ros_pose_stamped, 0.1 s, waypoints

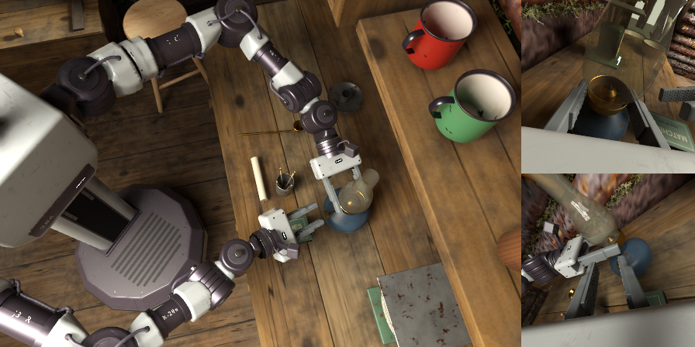R 595 300 111, 43 87 -22, 74 -49 -46, 33. L 654 366 91, 77 -54 -34, -57 -82 0, 61. Camera 616 33 1016, -20 29 -94, 84 54 -1
right_pose: {position: {x: 0.5950, y: 0.2998, z: 0.1105}, orientation: {x: -0.746, y: -0.237, z: -0.432, w: 0.448}}
right_gripper: {position: 0.0328}
left_pose: {position: {x: 0.6537, y: 0.3655, z: 0.0908}, orientation: {x: 0.781, y: -0.243, z: 0.548, w: 0.172}}
left_gripper: {position: 0.0613}

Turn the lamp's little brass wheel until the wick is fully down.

right_pose: {position: {x: 0.5890, y: 0.2943, z: 0.0727}, orientation: {x: -0.766, y: -0.190, z: -0.388, w: 0.476}}
left_pose: {position: {x: 0.6542, y: 0.3654, z: 0.0895}, orientation: {x: 0.782, y: -0.244, z: 0.548, w: 0.172}}
left_gripper: {position: 0.0526}
